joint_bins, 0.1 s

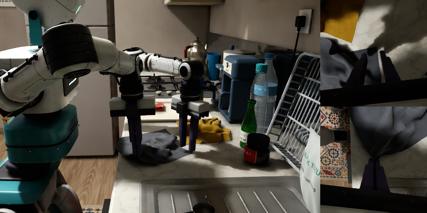R joints 124 42 -115 126 -74 74 -8, 363 -156 59, 6 0 -100, 99 -8 6, 2. L joints 96 -10 -94 46 98 -92 -87, 531 -63 31, -2 2 -100, 61 -79 -3, 34. Torso joints 334. Base. Camera 389 -973 446, 5 96 -29, 100 -5 0

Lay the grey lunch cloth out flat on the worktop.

128 128 128 128 128 128 128 0 129 128 122 128 133 132 128 67 128 128 128 128
